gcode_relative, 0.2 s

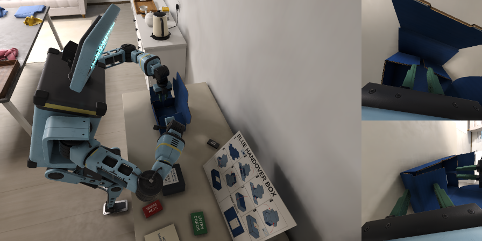R 477 -53 89, -5 69 -72, -3 72 69, 56. L 500 192 83, 2 0 -100, 99 16 2, 26. Base. Camera 335 -793 997, 19 63 -75, 97 -25 3

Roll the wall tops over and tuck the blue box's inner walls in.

T1 G91 G1 X-0.7 Y12.6 Z-5.3 A-6.2 B1.5 C0.6 S58.8
T2 G91 G1 X0.0 Y0.0 Z0.0 A0.0 B0.0 C0.0 S27.4
